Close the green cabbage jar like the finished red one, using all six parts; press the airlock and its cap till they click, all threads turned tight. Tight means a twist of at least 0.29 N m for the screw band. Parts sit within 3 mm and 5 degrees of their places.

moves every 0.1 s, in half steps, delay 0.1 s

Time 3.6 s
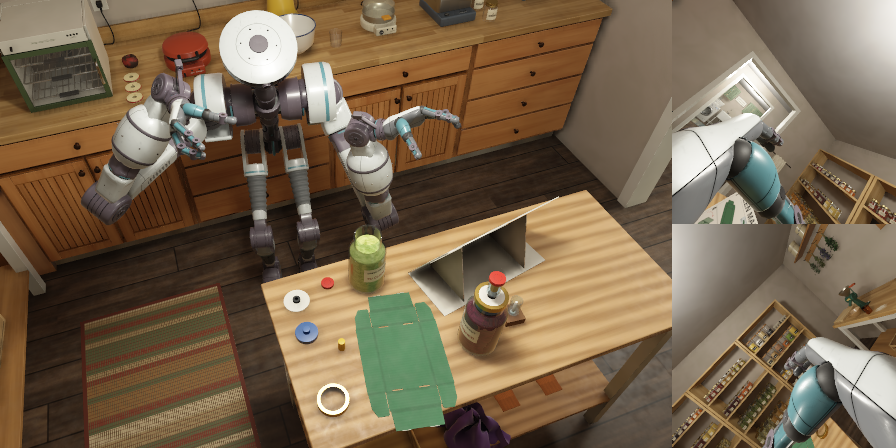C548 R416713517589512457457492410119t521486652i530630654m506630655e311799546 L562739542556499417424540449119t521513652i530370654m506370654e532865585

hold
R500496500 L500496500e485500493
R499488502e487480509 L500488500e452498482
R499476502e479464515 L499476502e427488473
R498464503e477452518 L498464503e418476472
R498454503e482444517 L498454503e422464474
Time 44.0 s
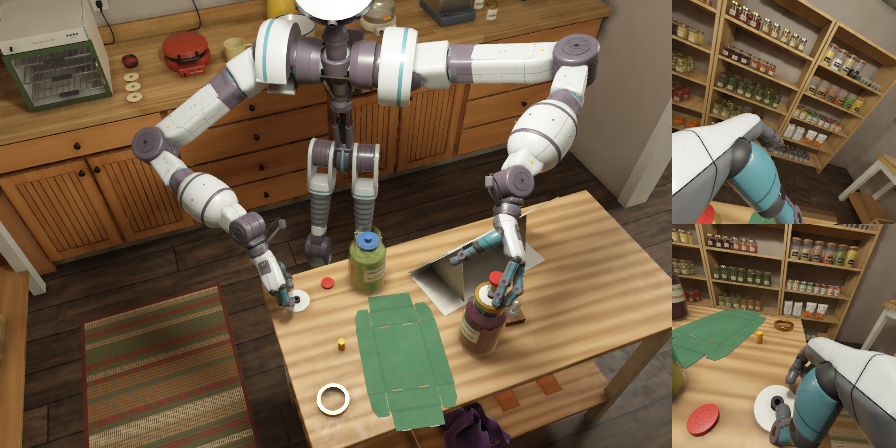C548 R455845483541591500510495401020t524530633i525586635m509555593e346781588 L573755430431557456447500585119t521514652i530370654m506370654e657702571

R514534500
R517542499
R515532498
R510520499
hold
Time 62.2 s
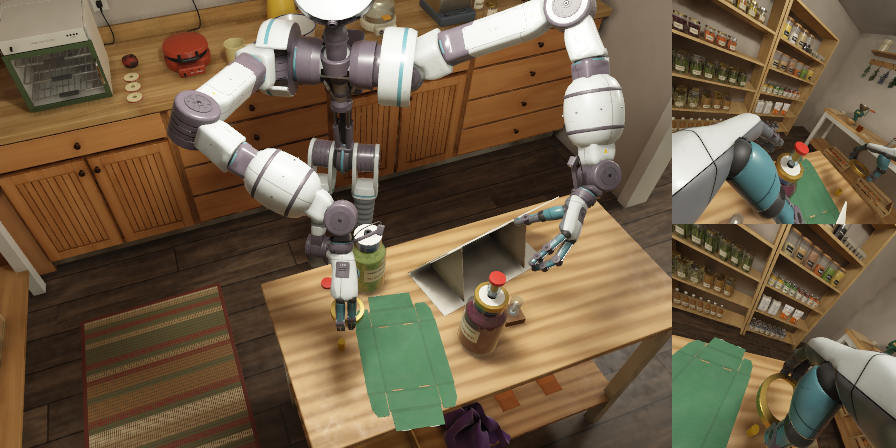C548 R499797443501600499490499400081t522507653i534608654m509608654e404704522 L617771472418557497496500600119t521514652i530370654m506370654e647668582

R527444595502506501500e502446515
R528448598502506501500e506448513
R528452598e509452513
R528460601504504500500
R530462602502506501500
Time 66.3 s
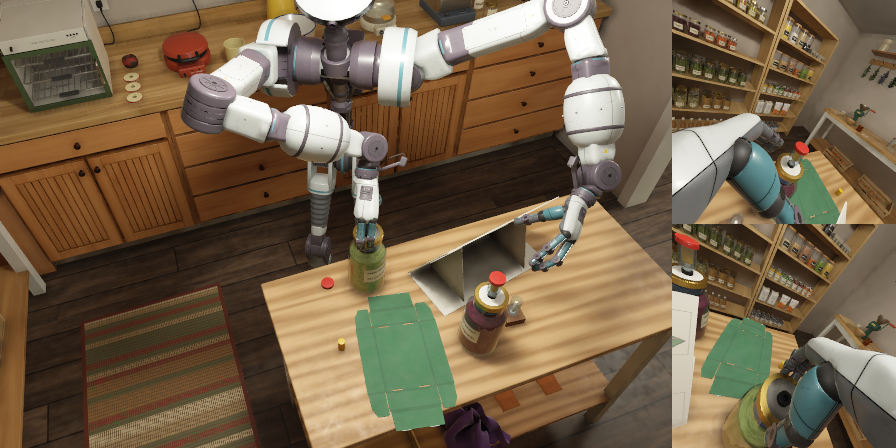C548 R516795503500600501480501402081t522507653i534608654m509608654e416693521 L617771472418557497496500600119t521514652i530370654m506370654e647668582

R497504501500584500500
R499504502502608501500
R499504502502610501500
R499504502502610501500e566540483
R497504501502610501500
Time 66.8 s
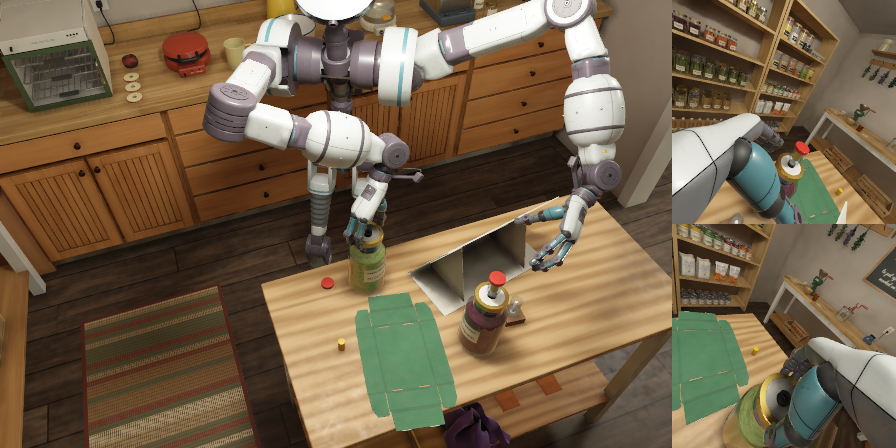C548 R516795503502600501424502435081t523507653i534608654m509608654e430698517 L617771472418557497496500600119t521514652i530370654m506370654e647668582

R496504502503610502500
R496502502503610502500
R499502502502608501500
R499502502502606501500t499532497i498485500m500486498e487552491
R498502503503604499500
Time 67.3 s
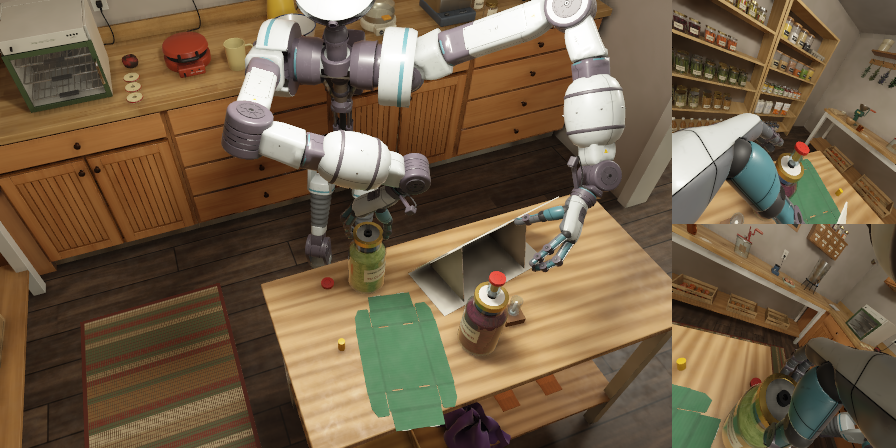C548 R516795503502600500403502525081t523507653i534608654m509607654e438709514 L617771472418557497496500600119t521514652i530370654m506370654e647668582

R496502502503604499500e464522501
R498502503501604498500
R497502505500608500500
R497502505501610498500e421514509
R498502503501610498500
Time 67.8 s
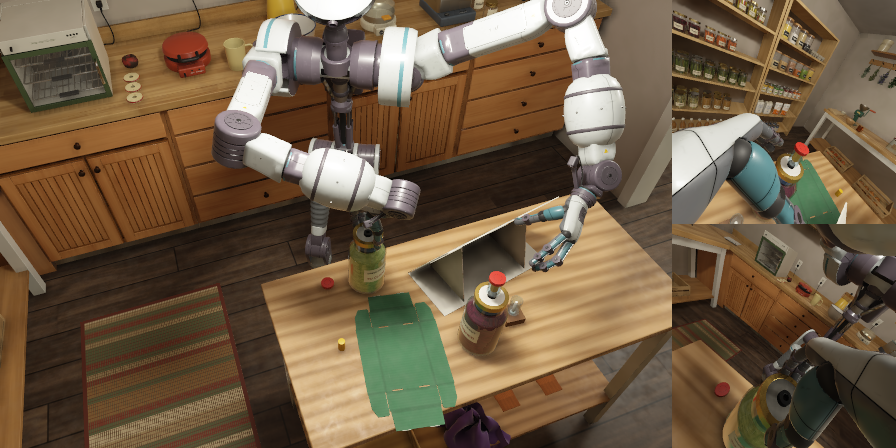C548 R516796503501600499462502592081t522506653i534607655m509607654e428715514 L617771472418557497496500600119t521514652i530370654m506370654e647668582

R500502504502608497500
R500502504500608496500
R500502504499610497500e394480532
R500502504499610497500
R500502504499610497500
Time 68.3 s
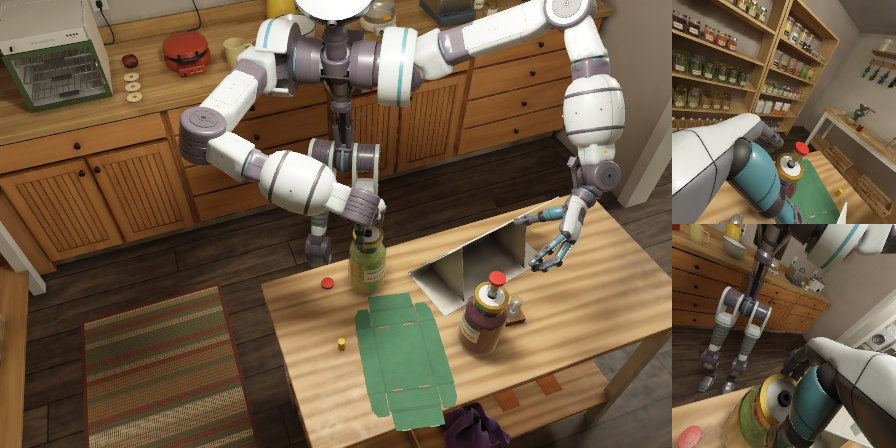C548 R515796503500600499554501584081t520506653i534607655m509607654e406714520 L617771472418557497496500600119t521514652i530370654m506370654e647668582

R500502504499608497500
R501502506499594497500
R501502506497578498500
R502502504497566501500t505532497
R502502504498552499500
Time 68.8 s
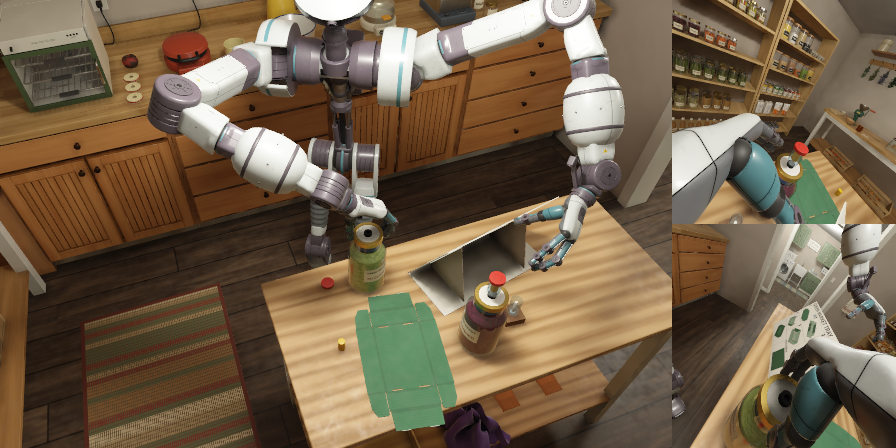C548 R516796503500600500599500514081t519506653i534607655m509608654e393694529 L617771472418557497496500600119t521514652i530370654m506370654e647668582

R500502504498528499500
hold
hold
Rt506532497m500485498
hold
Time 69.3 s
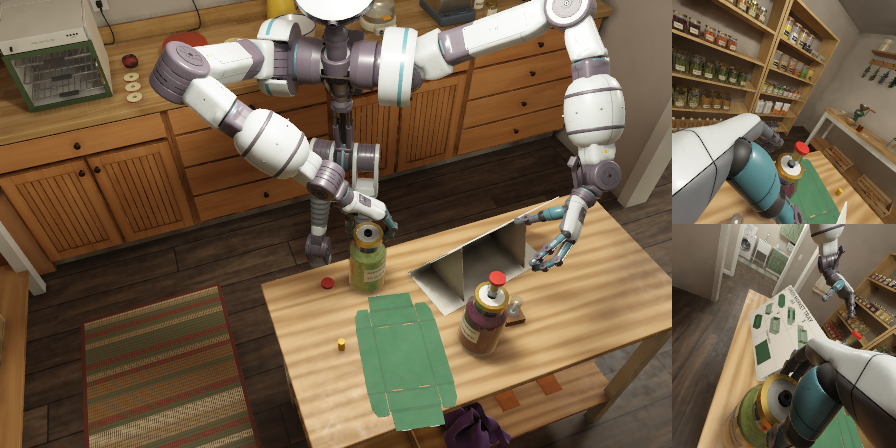C548 R516796503501600499600499490081t520507653i534607655m509608654e400678533 L617771472418557497496500600119t521514652i530370654m506370654e647668582

R501502503499500502500t504524499i499489500m500488499
R499504502t500508500i500496500m500496500
R498506499t499500500i500501500m500501500
Rt499500500
Rt499500500i500501500m500501500
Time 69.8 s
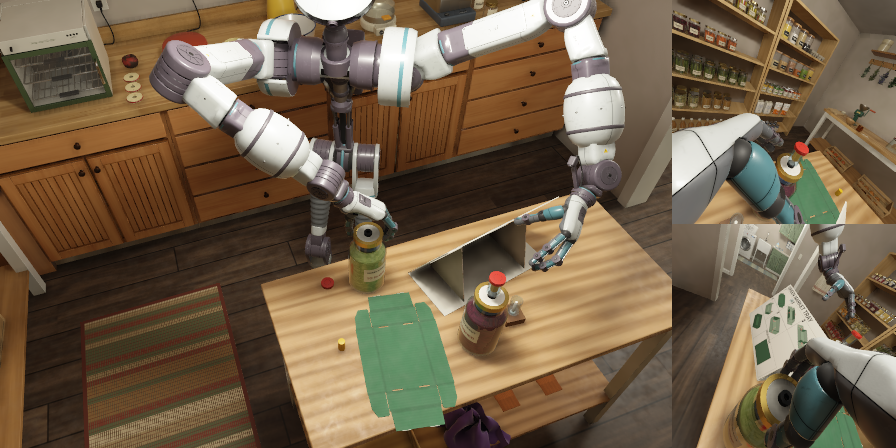C548 R516796503500600499600500490084t521505653i534609655m509609654e400678533 L617771472418557497496500600119t521514652i530370654m506370654e647668582

Rt499500500m500501500
R500500500500494500500t500497500i500502500m500503500e497506498
R500500500500472500500t500494500i500506500m500507500e469562485
R500498500500448500500i500508500
R497498498500432500500t501497500i500505500m500504500
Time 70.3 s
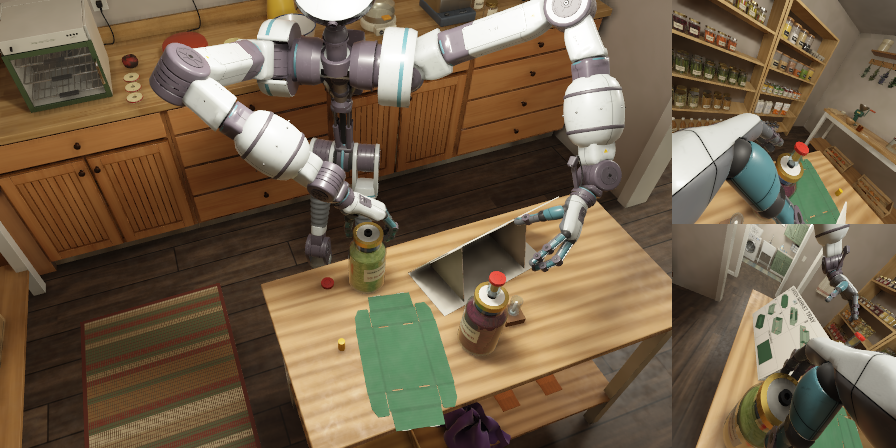C548 R516796503500600499600500503093t520501653i534614655m509614654e395689530 L617771472418557497496500600119t521514652i530370654m506370654e647668582

R496498495500416500500i500501500
R499500497502400501500
R503500499502392501500t500501500
R506498502502390501500 L504502500500500500500
R504500500502390501500
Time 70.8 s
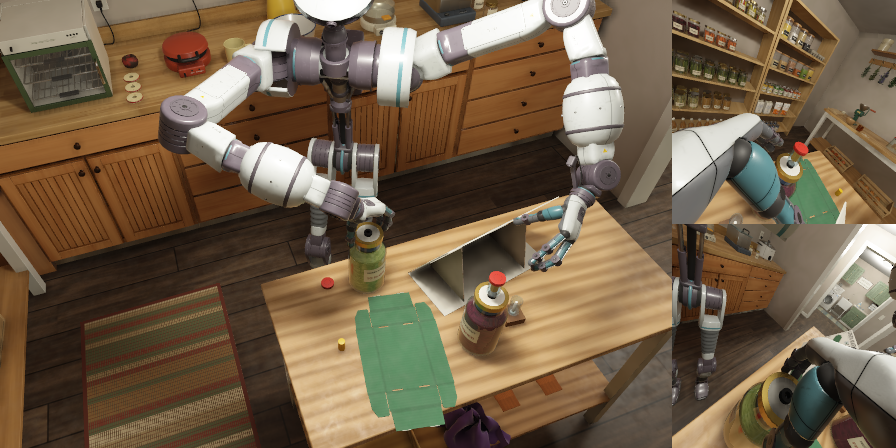C548 R515796503501600498574500567097t521499653i534616655m509617654e398711523 L616771472418557497496500600119t521514652i530370654m506370654e647668582

R503502499501390503500
R501502498501390503500
R503500499498390503500e606486480
R502500501498390503500e600466488
R502500501498390503500
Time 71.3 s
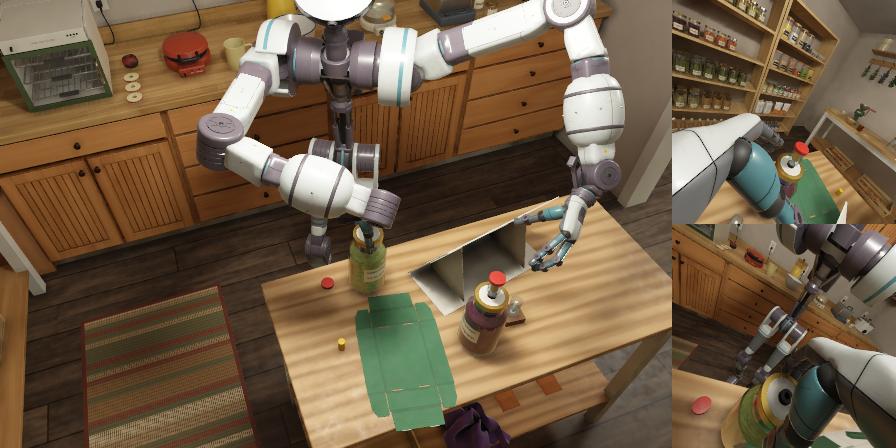C548 R516796503504600500487501599097t521500653i534616655m509617654e421717515 L617771472418557497496500600119t521514652i530370654m506370654e647668582

R502498501498390503500e564508493
R502502501498390503500e539548491
R500502500496392502500
R498500499496392502500
R500496500496390502500
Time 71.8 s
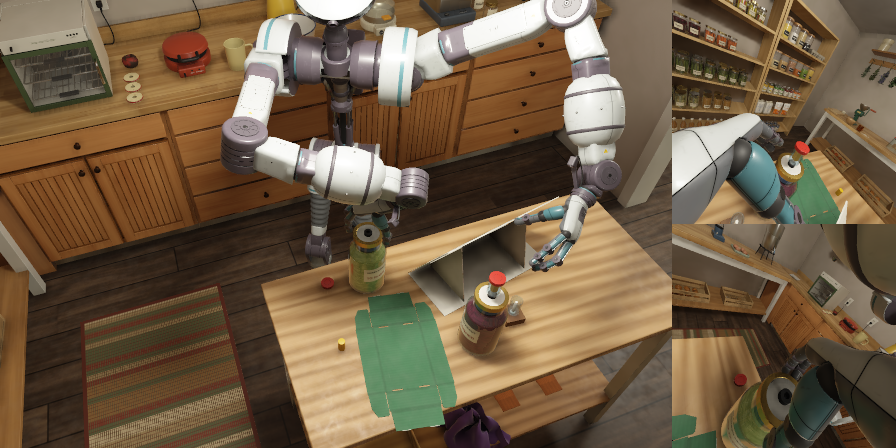C548 R516797504504600502412503547097t521500653i534616655m509617654e435719513 L617771472418557497496500600119t521514652i530370654m506370654e647668582

R502500504497390501500
R502498504497396501500e487442509
R499500502497404501500
R498498499497404501500e463442514
R497500501498398499500
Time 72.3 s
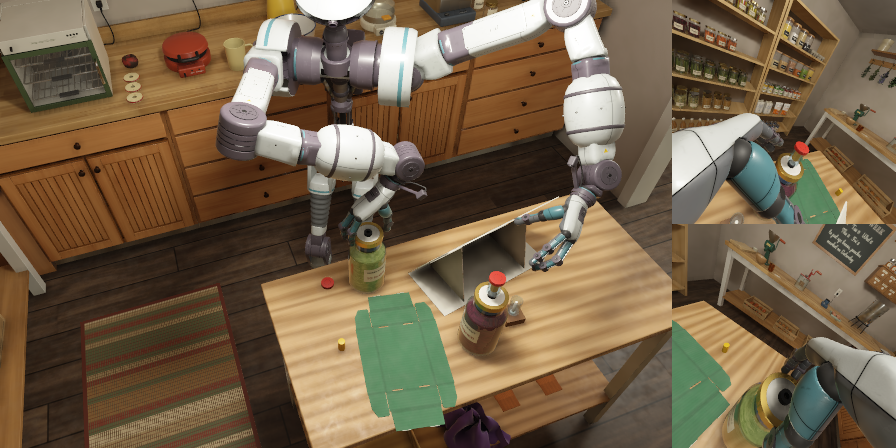C548 R516796504501600502409502458097t521500653i534616655m509617654e433708515 L617771472418557497496500600119t521514652i530370654m506370654e647668582

R498498499499394497500t500505500i500497500m500496500
R499500502499392497500t500506500i500495500m500495500
R499498502499414497500t500506500i500495500m500495500
R498498503498452496500t500506500i500495500m500495500
Rt500506500i500495500m500495500
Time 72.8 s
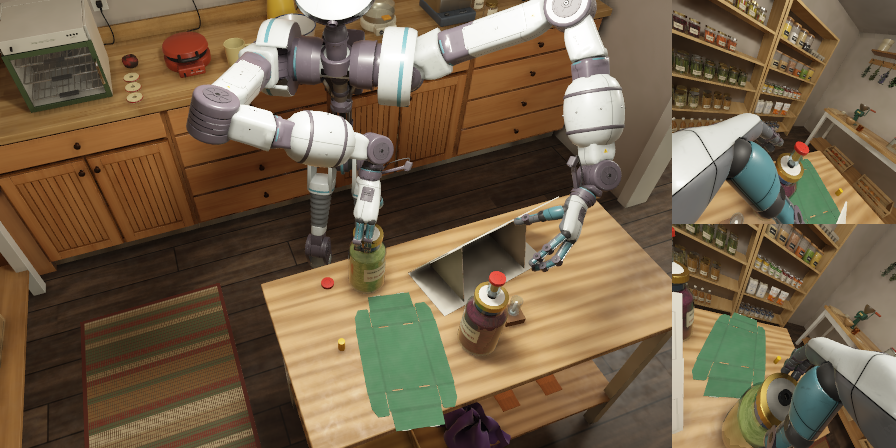C548 R516796504499600502474501403087t521505653i534612655m509612654e416699519 L617771472418557497496500600119t521514652i530370654m506370654e647668582

R503500499t500501500i500499500m500495500
R504500498500524500500t500506500i500497500m500497500
R501500498500564500500t501519500i499492500m500493499e560510484
R501500498500594500500t502531498i499486500m500488498
R502500497502606501500t502533497i499486500m500486498e585528478
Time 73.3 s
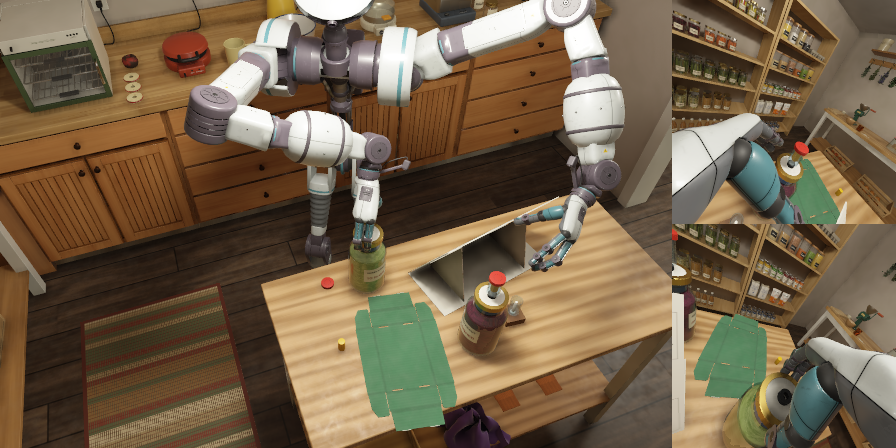C548 R515796504501600501463502407083t521506653i534609654m509609654e418700519 L617771472418557497496500600119t521514652i530370654m506370654e647668582

R502500497501608503500t503534497i499484500m500485498e581520485
R499500497501610503500
R499500497501610503500t504533497
R499500497502608501500e533542490
R499500497503608502500
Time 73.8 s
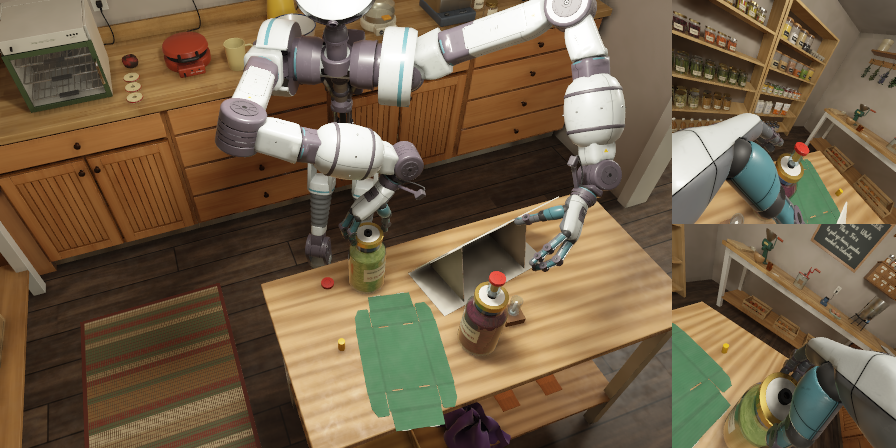C548 R516796504503600501403503476081t520508653i534608655m509609654e435708515 L617771472418557497496500600119t521514652i530370654m506370654e647668582

R499500497502608501500
R499500497502608501500
R497500498502608501500e477516499
R497500498502608501500e466504502
R497500498502608501500t505533496m499485498
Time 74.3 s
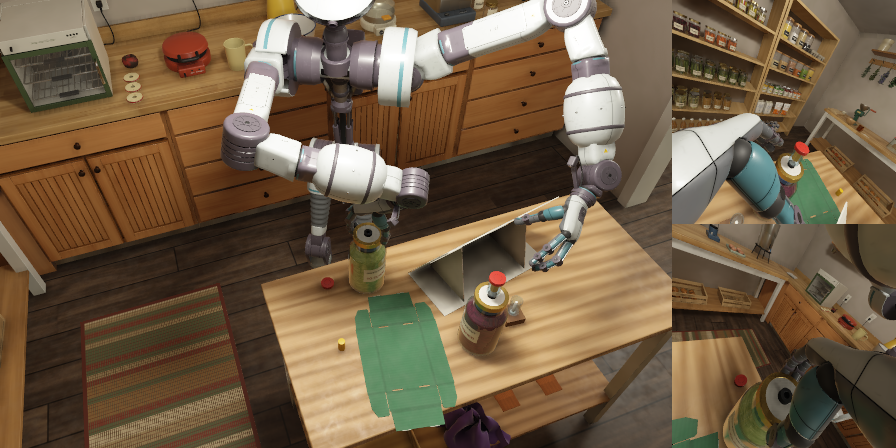C548 R516797504502600499423502564081t520508653i534608655m509609654e435716513 L617771472418557497496500600119t521514652i530370654m506370654e647668582

R497500498503586499500
R496500500504546498500
hold
hold
hold
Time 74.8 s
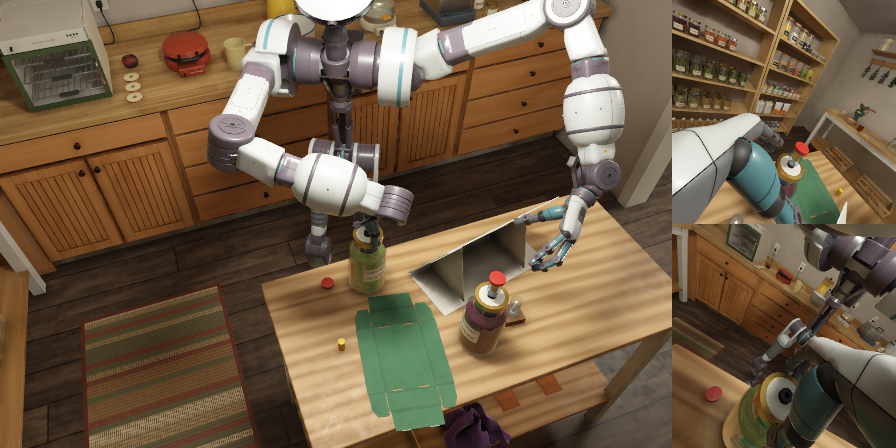C548 R516797503502600499471501596081t521508653i534609655m508609654e426718514 L617771472418557497496500600119t521514652i530370654m506370654e647668582

hold
R497502501502516501500
R497506501502532501500
R496508500500542500500
R496510500500542500500
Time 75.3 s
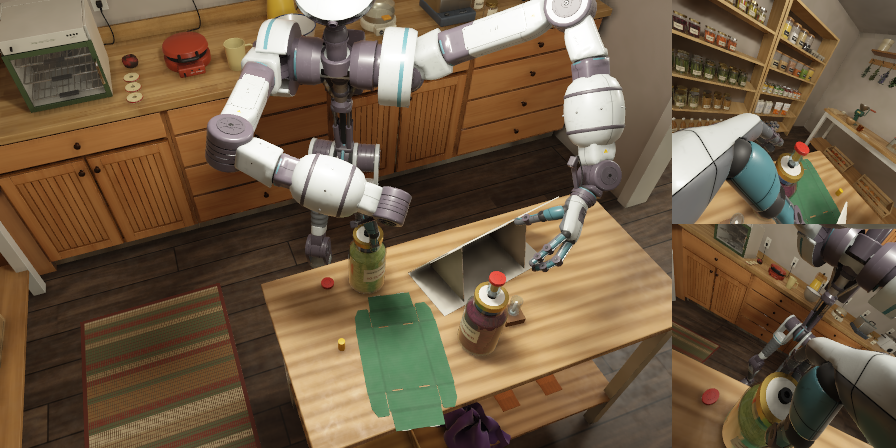C548 R516797503502600499481501598081t521508653i534609655m508609654e424718514 L617771472418557497496500600119t521514652i530370654m506370654e647668582

R497514501503542499500e465504506
R497516501503540499500e465504506
R497516501500536500500
R497516501500534500500
R497514501501532498500t502533497
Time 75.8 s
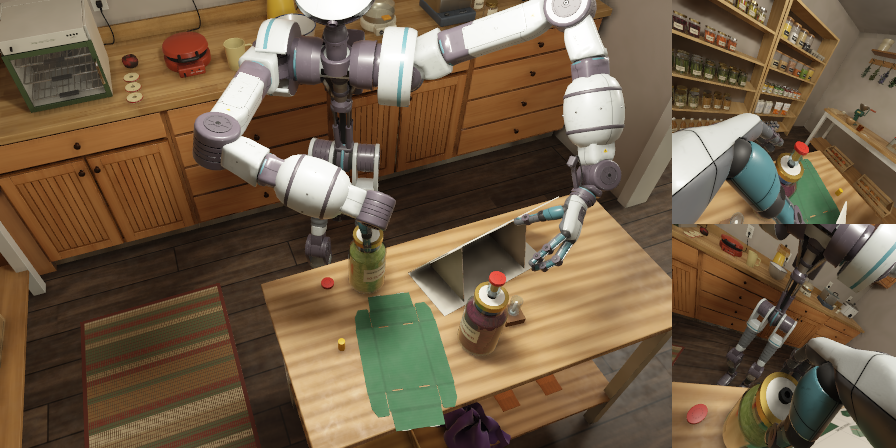C548 R516797503501600498519501598081t521508653i534608655m508608654e415718516 L617771472418557497496500600119t521514652i530370654m506370654e647668582

R497514501501532498500
R497514501502532501500
R499514502502532501500
R499514502500530500500
R499514502501530498500
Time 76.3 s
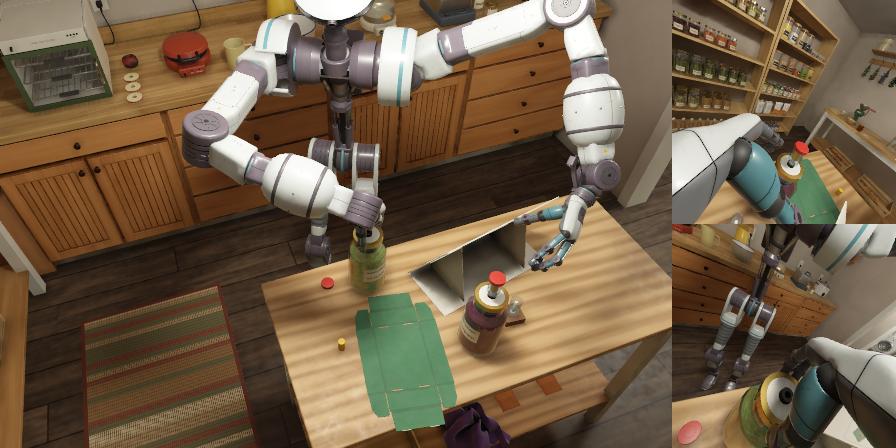C548 R516797503501600499545501589081t520507653i534608655m508608654e407717519 L617771472418557497496500600119t521514652i530370654m506370654e647668582

R499514502501532498500
R499514502500532500500
R500514500500532500500t509533497
R501500498500494500500
Rt512533497m499484498
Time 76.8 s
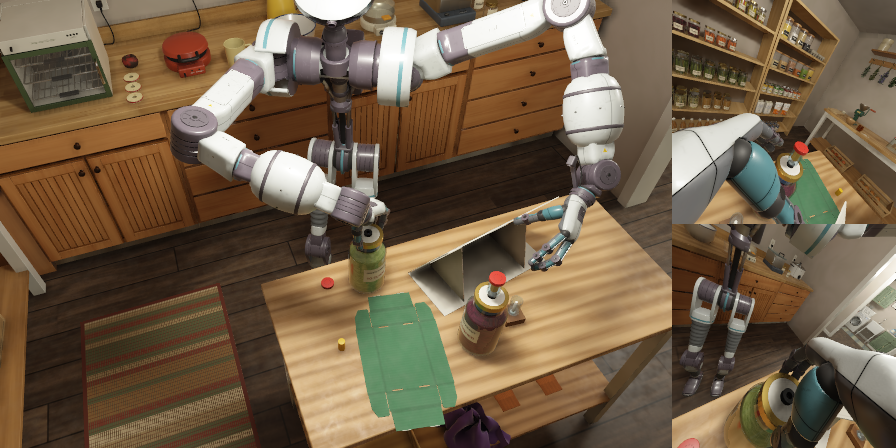C548 R515798503501600498564501577080t514508652i536607655m509609654e402716521 L617771472418557497496500600119t521514652i530370654m506370654e647668582

L501502498
hold
Rt503533497i497485499m500485498
R497502501
R500506500
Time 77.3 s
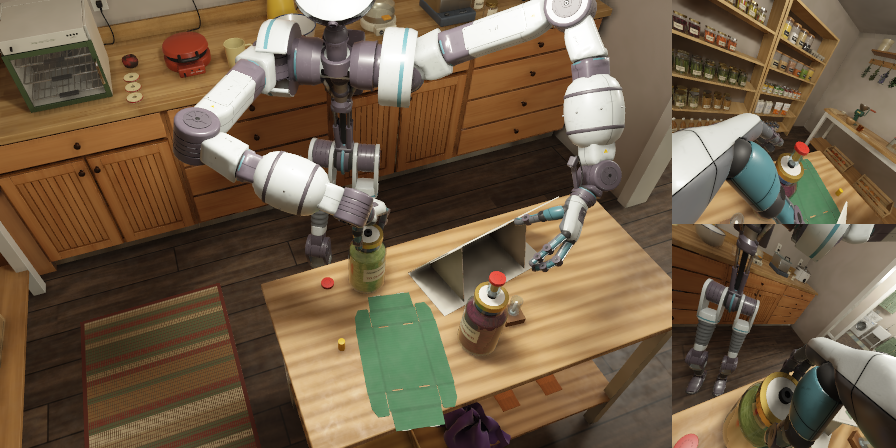C548 R516797503501600498557501582080t521508653i534608655m508608654e404716520 L617771472418557497496500600119t521514652i530370654m506370654e647668582

R500510500 L501502498
R500512500502502501500
R498514499502506501500
R498514499501508498500
R498514499501508498500
R498514499500508500500
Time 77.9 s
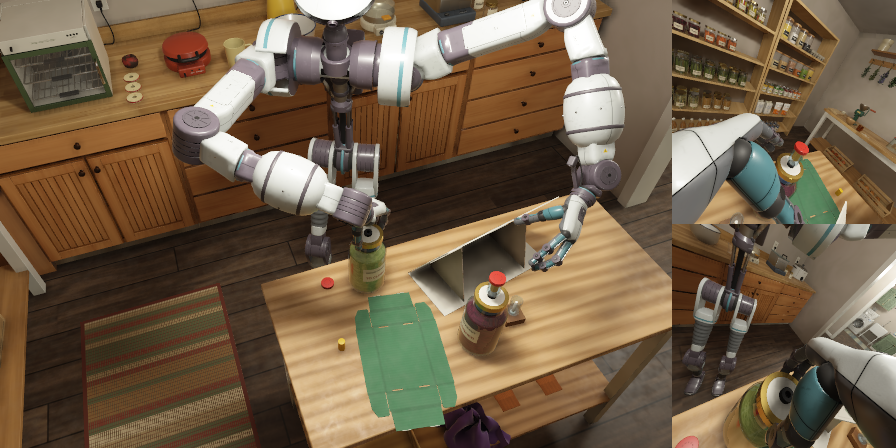C548 R516798503501600498560501580080t521508653i534608654m508609654e403716520 L617771472418557497496500600119t521514652i530370654m506370654e647668582

R500514500502508501500
R500514500502506501500
hold
hold
R498514499500506500500
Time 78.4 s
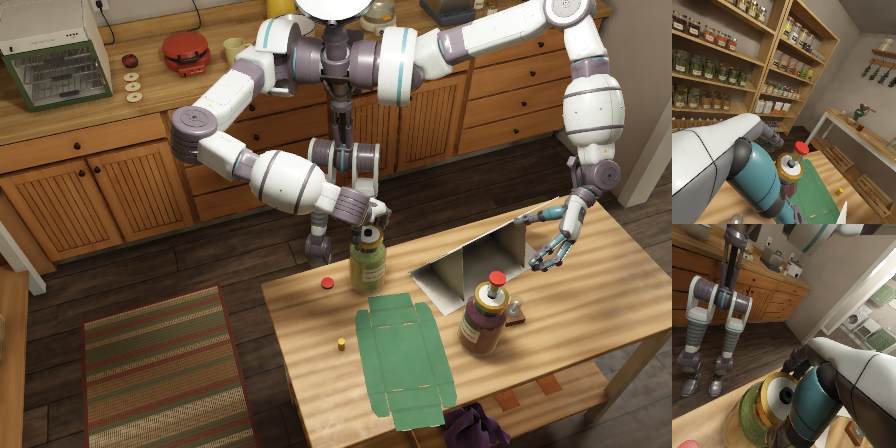C548 R516798503501600498563501577080t520508653i534608654m508608654e402716521 L617771472418557497496500600119t521514652i530370654m506370654e647668582

R498514499500508500500
R498514499500510500500
R499514497502510501500
R499514497502510501500
R499514497500510500500
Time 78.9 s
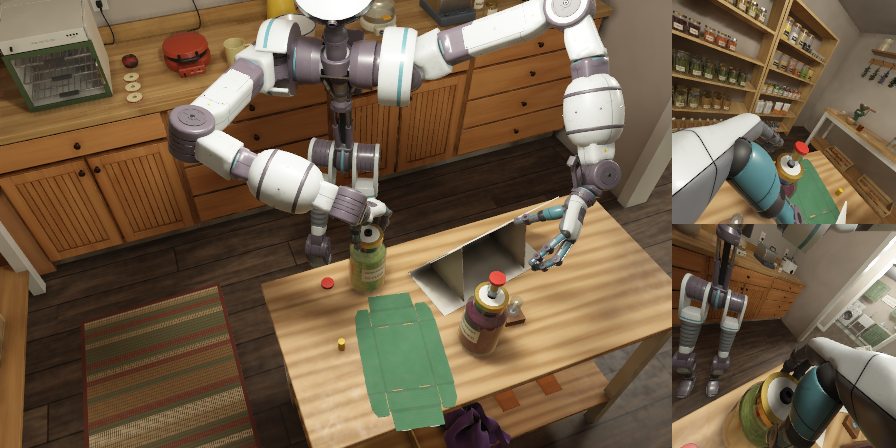C548 R516798503501600498568500574080t520508653i534608654m508609654e400716521 L617771472418557497496500600119t521514652i530370654m506370654e647668582

R499514497500508500500
hold
hold
R498512499500504500500 L501502498
R498512499500508500500
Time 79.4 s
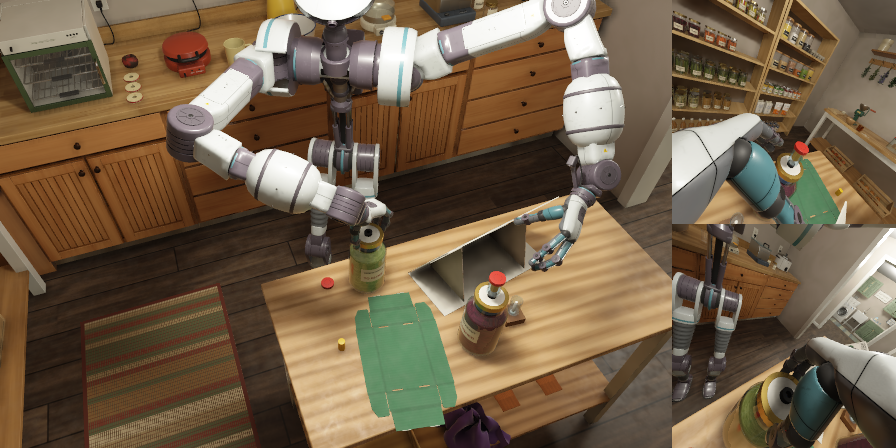C548 R516798503501600499571500571080t520508653i534608654m508609654e399716522 L617771472418557497496500600119t521514652i530370654m506370654e647668582

R498512499499510502500
R499512497499512502500
R501512498499512502500
R501512498500510500500
hold
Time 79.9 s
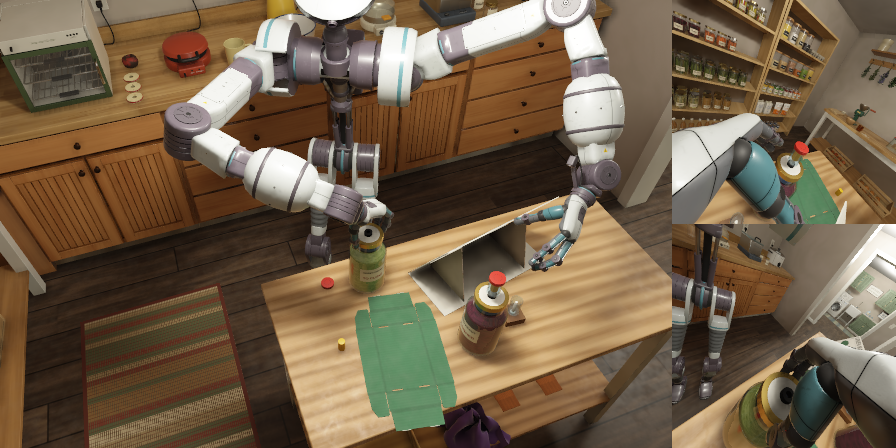C548 R516798503502600499575500566080t520508653i534608654m508609654e398715522 L617771472418557497496500600119t521514652i530370654m506370654e647668582

hold
R500504500
R498498499501502503500
Rt503533497i499485500
R500498500
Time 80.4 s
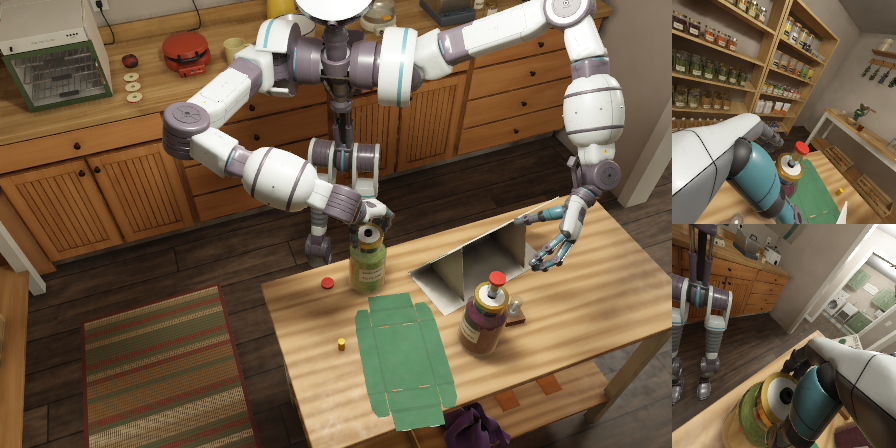C548 R516798503501600499577500564080t521508653i534608654m508609654e397714523 L617771472418557497496500600119t521514652i530370654m506370654e647668582

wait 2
R500502500t501524499i498488500m500488499
R500504500t500508500i499496500m500496500
Rt500499500i500501500m500501500
hold
Ri500501500m500501500
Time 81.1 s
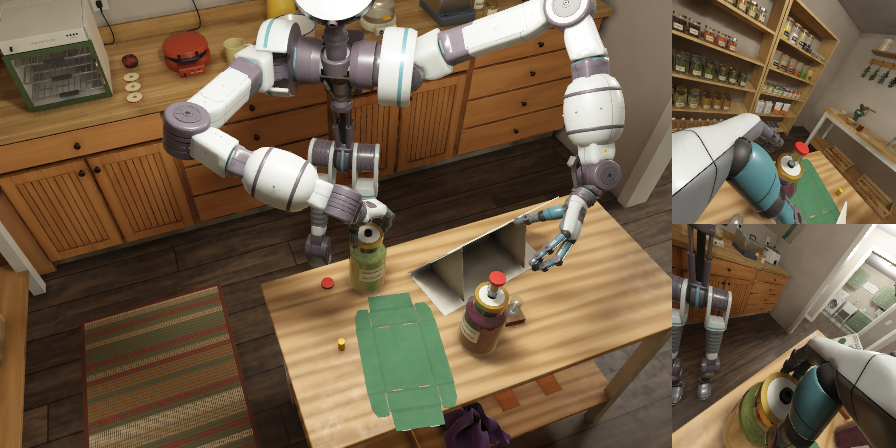C548 R516798503501600499577500564084t520506653i534609655m508610654e397714523 L617771472418557497496500600119t521514652i530370654m506370654e647668582

R500502500500494500500t501500500i500501500
R500500500500462500500t500498500i500503500m500503500
R500498500500426500500t500492500i500507500m500507500
R501498498500406500500t500492500i499507500m501508500
R503500499499400502500t500503500i499497500m501497500
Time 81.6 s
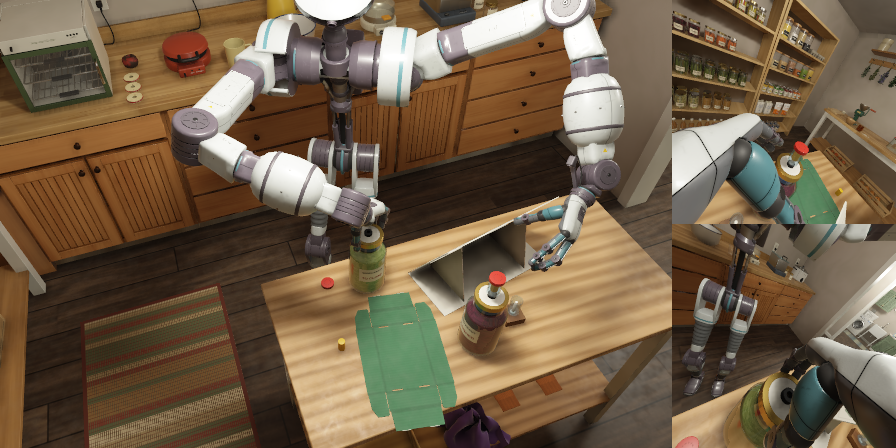C548 R515797503502600499552500585094t521501653i535615655m508616654e403717520 L617771472418558497496500600119t521514652i530370654m506370654e647668582

R503500499499400502500t500506500i499495500m501495500
R502500501499406502500e590492482
R501498503501440503500t500505500i500496500m500495500
R499500502500474504500t500505500i500495500m500495500
R497502501t501500500m500495500
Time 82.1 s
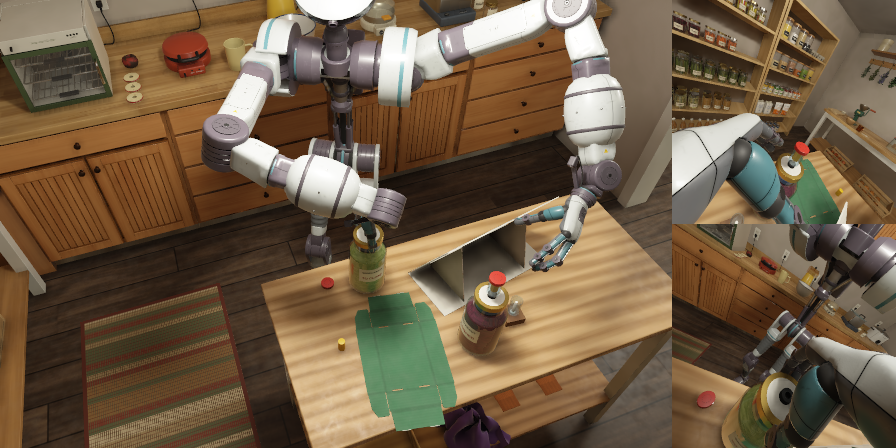C548 R516797503503600500485501599085t521506653i533611655m509611654e422718515 L617771472418557497496500600119t521514652i530370654m506370654e647668582

Rt500506500i500498500m500498500
Rt501518500i500494500m500493499
Rt502530498i499488500m500488499
Rt502532497i499486500m500486498
Rt502533497i499484500m500484498
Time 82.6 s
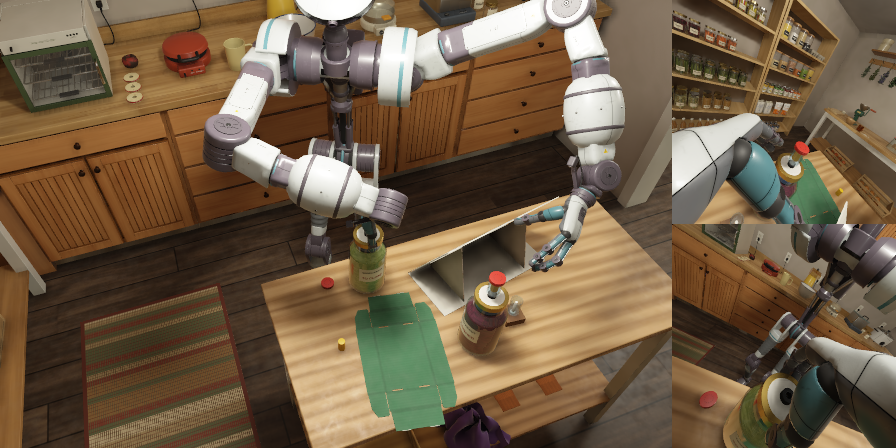C548 R516797503502600499484501599081t521508653i534609655m509609654e423718515 L617771472418557497496500600119t521514652i530370654m506370654e647668582

R500502500500504500500
R500504500500516500500
R500508500500530500500t503532497
R500510500501540498500
R502512501501542498500t508532497
R501500498500486500500t511532497i496485499m499483498
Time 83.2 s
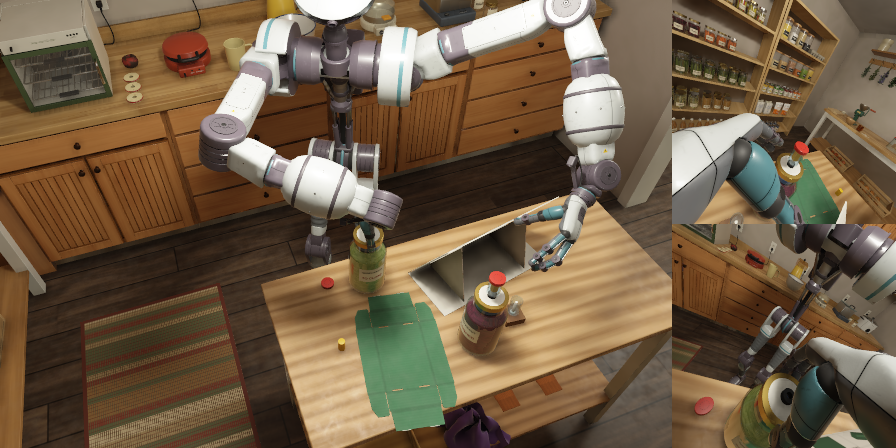C548 R515798503501600499500501600080t515508653i536607655m510609654e420719515 L617771472418557497496500600119t521514652i530370654m506370654e647668582

Rt514532497
hold
Rt505531497i497482499m500484498
hold
hold
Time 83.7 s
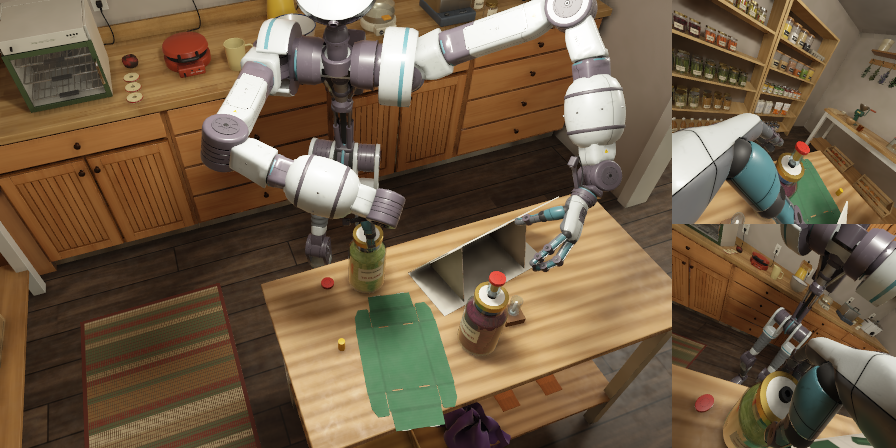C548 R516798503501600499493501600080t523509653i534610655m508609654e421719515 L617771472418557497496500600119t521514652i530370654m506370654e647668582

R497504498
R498508499
R497510498502504501500
R497514498502506501500
R497514498502508501500
